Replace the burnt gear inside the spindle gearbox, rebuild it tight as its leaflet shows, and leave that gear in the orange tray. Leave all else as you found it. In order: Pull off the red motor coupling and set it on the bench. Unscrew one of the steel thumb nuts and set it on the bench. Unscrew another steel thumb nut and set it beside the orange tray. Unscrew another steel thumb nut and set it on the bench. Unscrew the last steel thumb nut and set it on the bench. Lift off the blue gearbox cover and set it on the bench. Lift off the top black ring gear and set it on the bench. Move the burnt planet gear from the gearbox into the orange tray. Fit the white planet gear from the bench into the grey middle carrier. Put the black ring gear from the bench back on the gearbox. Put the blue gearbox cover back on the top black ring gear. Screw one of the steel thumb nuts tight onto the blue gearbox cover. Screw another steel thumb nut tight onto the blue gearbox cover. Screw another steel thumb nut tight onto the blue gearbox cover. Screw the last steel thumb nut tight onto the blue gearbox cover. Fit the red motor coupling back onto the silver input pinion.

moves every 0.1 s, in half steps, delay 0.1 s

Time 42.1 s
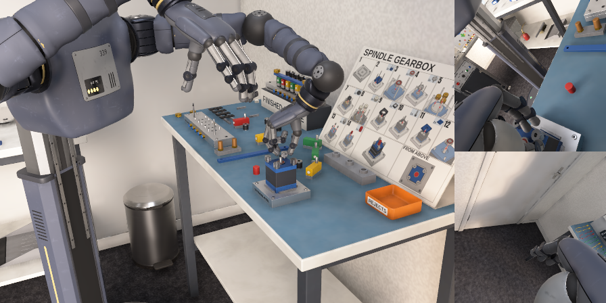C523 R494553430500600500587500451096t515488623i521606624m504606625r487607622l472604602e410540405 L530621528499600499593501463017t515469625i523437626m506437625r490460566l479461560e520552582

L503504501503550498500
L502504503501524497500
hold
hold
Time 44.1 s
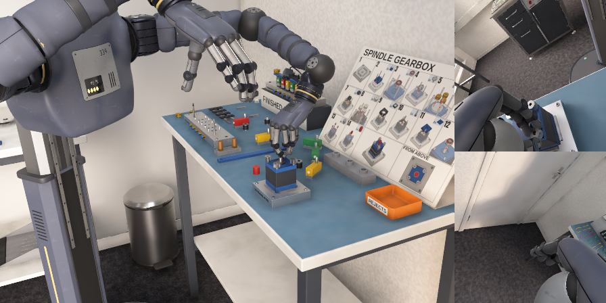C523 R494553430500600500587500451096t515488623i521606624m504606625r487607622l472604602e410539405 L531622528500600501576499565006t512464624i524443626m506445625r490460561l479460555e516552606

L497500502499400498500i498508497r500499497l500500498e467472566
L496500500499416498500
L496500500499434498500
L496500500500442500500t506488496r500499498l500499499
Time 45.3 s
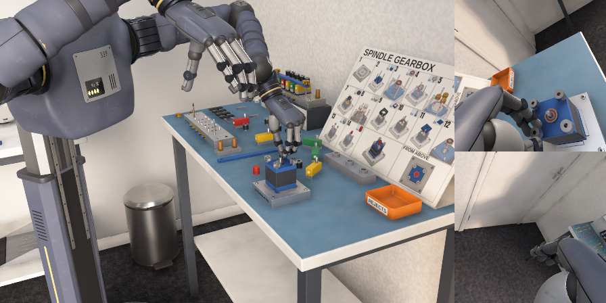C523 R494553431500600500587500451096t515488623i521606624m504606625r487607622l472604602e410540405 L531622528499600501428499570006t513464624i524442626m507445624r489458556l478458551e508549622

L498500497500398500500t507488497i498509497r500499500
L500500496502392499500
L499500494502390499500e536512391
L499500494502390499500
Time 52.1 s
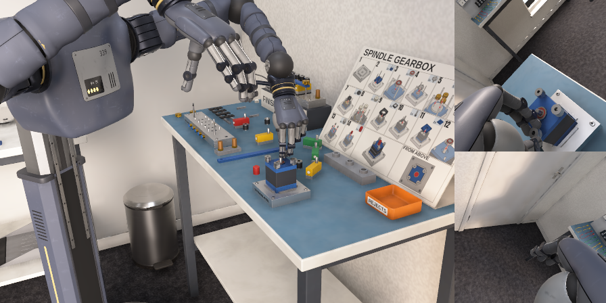C523 R494553430500600500587500451096t515488623i521606624m504606625r487607622l472604602e410540405 L531621528499600501481499598007t515465624i524442625m506443625r490459557l478460552e508542622

L497498499500444500500
L497500499502444499500
L497500499502434499500
L499500498501420497500
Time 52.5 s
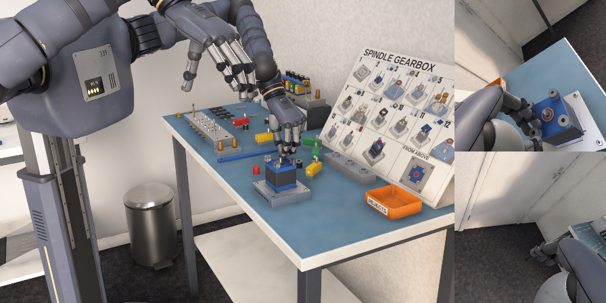C523 R494553431500600500587500451096t515488623i521606624m504606625r487607622l472604602e410540405 L530621528499600501442499582007t515464624i524442625m506443625r490458556l478459551e508544623

L499500498501410497500
L499500498502400499500
L501500497502394499500e541504400
L501500497502392499500
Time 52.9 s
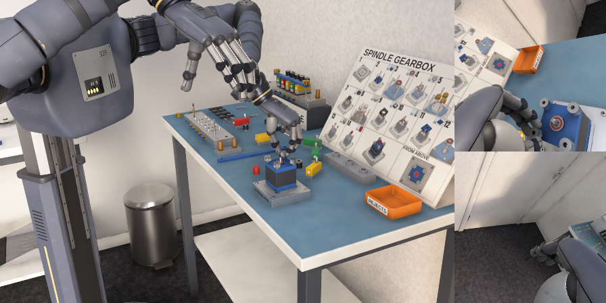C523 R494553431500600500587500451096t515488623i521606624m504606625r487607622l472604602e410540405 L530621528499600500404499528007t515464624i524442625m506443625r490458556l478459551e513548612

L501500497502390499500e528510398
L501500497503390501500
L499498498504402500500e512516417
L499500498503432501500e505500446
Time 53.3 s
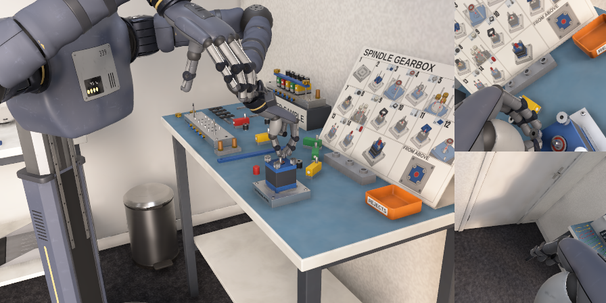C523 R493553430500600500587500451096t515488623i521606624m504606625r487607622l472604602e410540405 L530621528500600499415499448007t514465624i524443625m506443625r490458556l478459551e519550591

L500500500503460501500e502490468
L500498500503482501500
Lt503491498i499504499m500504498r500499500
Lt502493499i499503499m500503499
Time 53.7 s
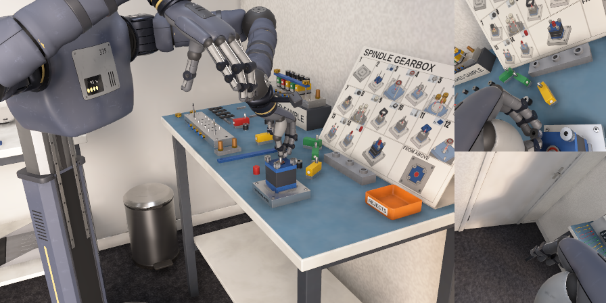C523 R494553430500600500587500451096t515488623i521606624m504606625r487607622l472604602e410540405 L530621528500600500438500421007t514465624i524443625m506443625r490458556l478459551e520550583

Lt502493498
hold
Lm500503498
hold
L502500499
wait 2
L502498499t501495499i499502499m500502499
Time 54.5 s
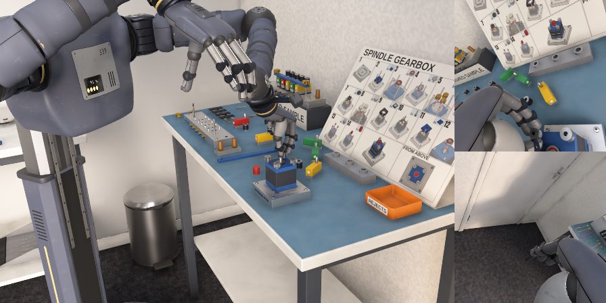C523 R494553430500600500587500451096t515488623i521606624m504606625r487607622l472604602e410540405 L530621528500600501438500421007t514465624i524442625m506443625r490457556l478459551e520550583

L502496499500506500500t500499500i500501500m500501500
L500494500500518500500t500501500i500499500m500499500
L498494501498536501500t500502500i500498500m500498500
L500494500498566501500t500503500i500497500m500497500e495478547
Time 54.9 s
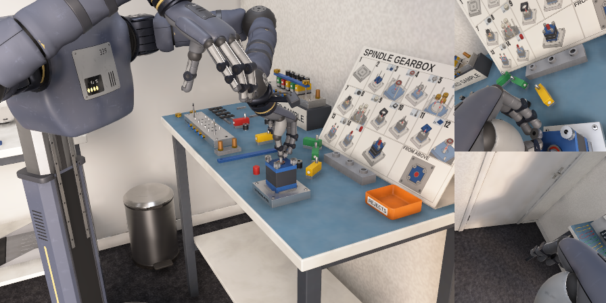C523 R494553430500600500587500451096t515488623i521606624m504606625r487607622l472604602e410540405 L531621527500600501431500428010t514466624i524441626m506441625r490457556l478459551e520549584

L498496501500594500500
L498498501500606500500t500501500e483482586
L498500501498608501500i500499500m500498500r500501502l500501501
L499500503498608501500t501500500i500499500r500501504l501502505e467490605
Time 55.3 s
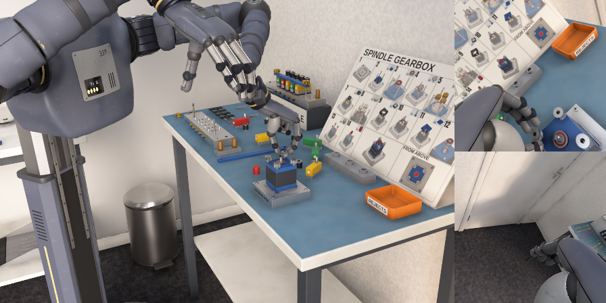C523 R494553430500600500587500451096t515488623i521606624m504606625r487607622l472604602e410540405 L531620527499600501400499490015t514469624i524438626m506439625r490457556l478459551e518545597

L499500503498606501500l500501504
L498500501497598499500r500501506
L498502501498590501500l501501504e470488555
L501502502498580501500r500501505l501501504
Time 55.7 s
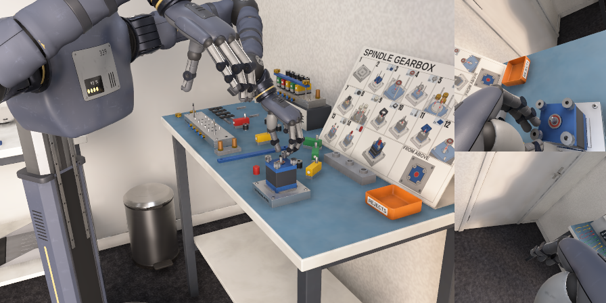C523 R494553431500600500587500451096t515488623i521606624m504606625r487607622l472604602e410540405 L530620528500600501422499563016t515469624i524438626m506437625r490459562l478460555e511544618

L503498501498564501500r500500502
L501500502498554501500r500500501l500500502e493478504
L503500501498550501500
L503498501498550501500e502504496
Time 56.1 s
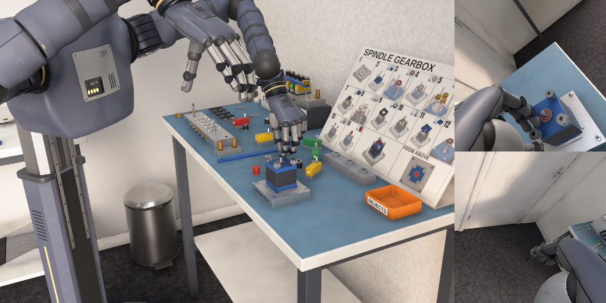C523 R494553430500600500587500451096t515488623i521606624m504606625r487607622l472604602e410540405 L530620528500600501461499592016t515469624i524438626m506437625r490459565l478461559e507540622

L502500499500552500500e502532508
L501502502500554500500
L501500502500554500500
L500498500500560500500
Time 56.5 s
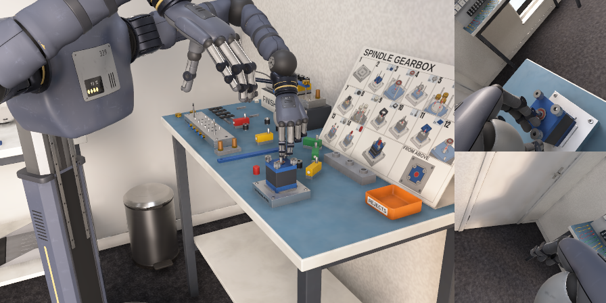C523 R494553430500600500587500451096t515488623i521606624m504606625r487607622l472604602e410540405 L531620528500600501499499600016t515469624i524438626m506437625r490459566l478461560e508544622

L499500498500576500500
L499500498498588501500
L499500498498596501500
L502502499500604500500e535510413
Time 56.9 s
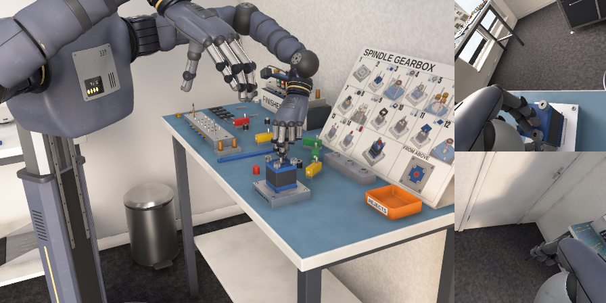C523 R494553430500600500587500451096t515488623i521606624m504606625r487607622l472604602e410540405 L531620528500600500556500583016t515469624i524438626m506437625r490459566l478461560e512550615

L502502499500608500500
L501498497500608500500e526504402
L499500498502608499500
L500502500502610499500e510494411
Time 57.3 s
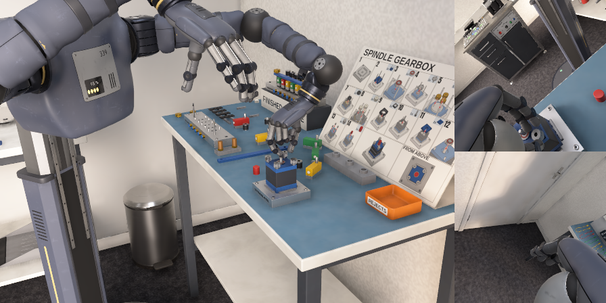C523 R494553430500600500587500451096t515488623i521606624m504606625r487607622l472604602e410540405 L531620527499600499599501516016t515469624i524438626m506437625r490459566l478461560e519552596

L501504502502610499500
L500504500501606497500e503492433
L500504500502580496500
L503504501502552496500
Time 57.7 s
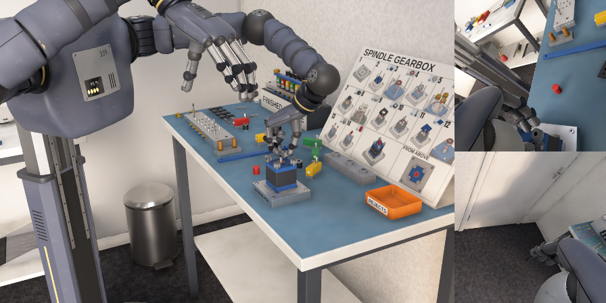C523 R494553430500600500587500451096t515488623i521606624m504606625r487607622l472604602e410540405 L530621527499600499581500441016t515469624i524438626m506437625r490459566l478461560e520551579

L501502502502526499500
L501500502
hold
hold
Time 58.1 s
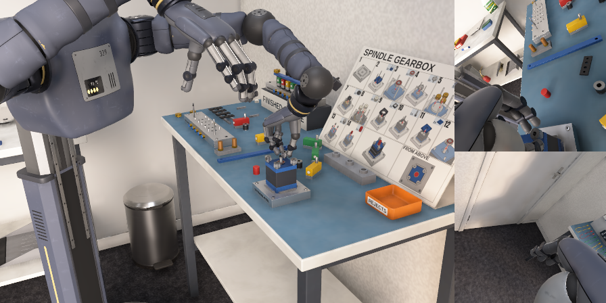C523 R494553430500600500587500451096t515488623i521606624m504606625r487607622l472604602e410540405 L531621527499600500570501429016t515469624i524438626m506437625r490459566l478461560e520551576

L500500500t500497500i500504500m500504500
L500500500500494500500t500495500i500506500m500505500
L500500500500484500500t500495500i500506500m500505500
L500500500500472500500t500500499i500507500m500506500e498496513
L498500501499440498500t500501500i499501500m500503500
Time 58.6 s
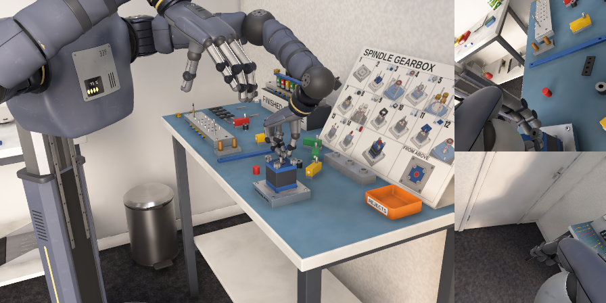C523 R494553430500600500587500451096t515488623i521606624m504606625r487607622l472604602e410540405 L531621527499600500574501433009t515466625i524442626m506442626r490459566l478461560e520551576

L501500502499408498500t501494498i499504498m500501498
L501502502500394500500t501488497i498505497m500502497r500500498l501499498e498510568
L501500502500390500500t502486496i499507497m499504497r500500497
L498500501500390500500l501500497e488498590
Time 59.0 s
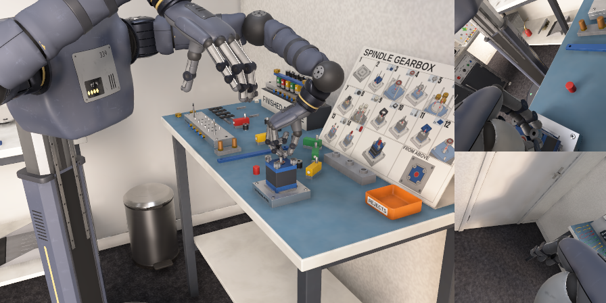C523 R494553430500600500587500451096t515488623i521606624m504606625r487607622l472604602e410540405 L531621527500600501599500488008t514466624i524443626m507443625r490459565l479461559e520552586

L498498501498392501500m500505498r500500497l501500498
Re500502500 L498498501497392499500r500500497l500500498e471490598
L498500501499392498500i498506498l500500498
L498498501500396500500r500500497l500500498
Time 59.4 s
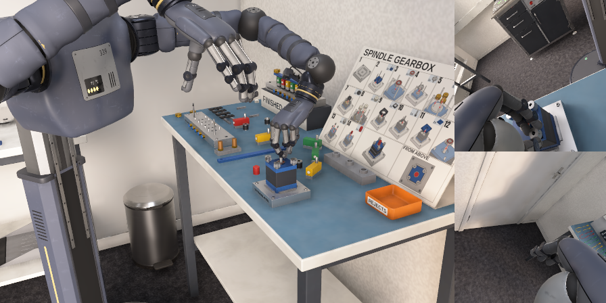C523 R494553430500600500587500451096t515488623i521606624m504606625r487607622l472604602e410540405 L531621528500600501576499565006t514465624i525444625m506443625r490460561l479460556e516551606

L498500501499400498500e467470566
L497500499499416498500t503489497i498507498r500499497l500499498
L497498499499436498500e484466523
L497500499500444500500
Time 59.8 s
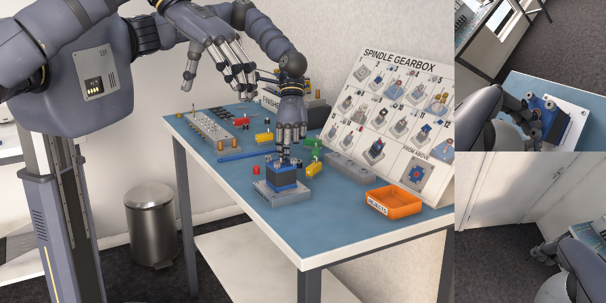C523 R494553431500600500587500451096t515488623i521606624m504606625r487607622l472604602e410540405 L531621528500600501512499599007t514465624i524443626m507443625r490459558l479460553e509546620

L497500499500446500500t504488496r500499499l500499498e490488515
L496500500500446500500e491512519
L496500500500444500500
L497500499500442500500r500499499
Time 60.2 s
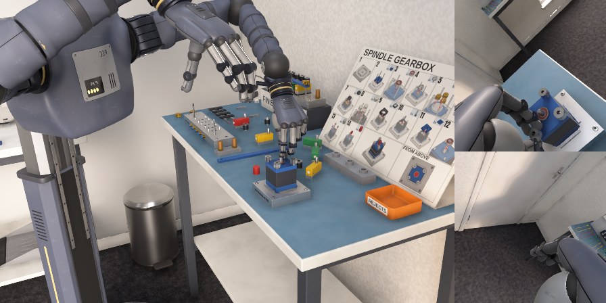C523 R494553430500600500587500451096t515488623i521606624m504606625r487607622l472604602e410540405 L531621528500600501470499596006t514465624i524444626m507443625r490458557l478459551e507544623

L499500498500440500500
L499500498502430499500
L499500498502418499500
L499500498502408499500
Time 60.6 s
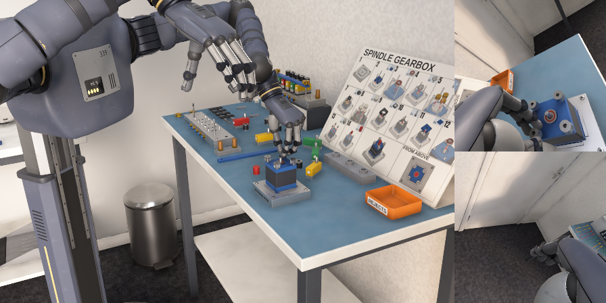C523 R494553431500600500587500451096t515488623i521606624m504606625r487607622l472604602e410540405 L530621528499600500430499571006t515465624i524443626m507443625r490457556l478459551e508547622

L501500497502398499500e541504411
L501500497502392499500
L501500497502390499500e535510394
L501500497503390501500
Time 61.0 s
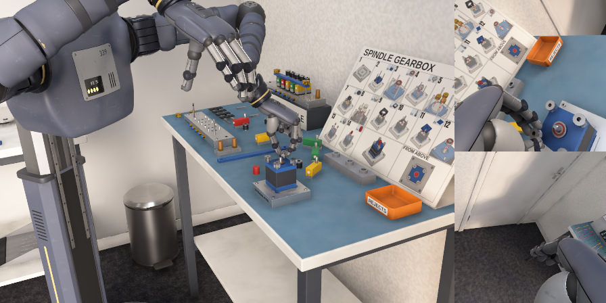C523 R494553431500600500587500451096t515488623i521606624m504606625r487607622l472604602e410540405 L530621528500600499400500504007t515465624i524444626m507443625r490457556l478459551e516549606

Re500502500 L501500497503390501500e520518403
Re500502500 L499500498504406500500e511502420
L499500498504436500500e505486446
L499498498503464501500
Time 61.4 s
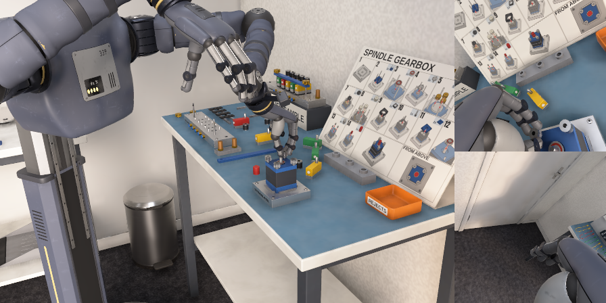C523 R494553430500600500587500451096t515488623i521606624m504606625r487607622l472604602e410540405 L531621527500600499427500432006t515465624i524444626m507443625r490457556l478459551e520551587

Le500490484
L500500500501496502500
hold
hold
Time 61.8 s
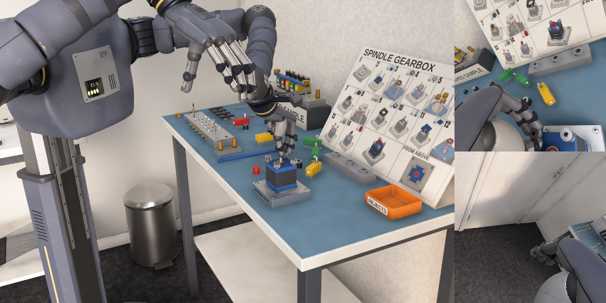C523 R494553431500600500587500451096t515488623i521606624m504606625r487607622l472604602e410541405 L531621527501600500438500421006t515465624i524443626m507443625r490457556l478459551e520549583

L500498500501502502500t502494498i499504498m500502499
L500496500501506502500t500501500i500501500m500501500
L500494500500518500500t500501500i500499500m500499500
L499494498500536500500t500502500i500497500m500497500
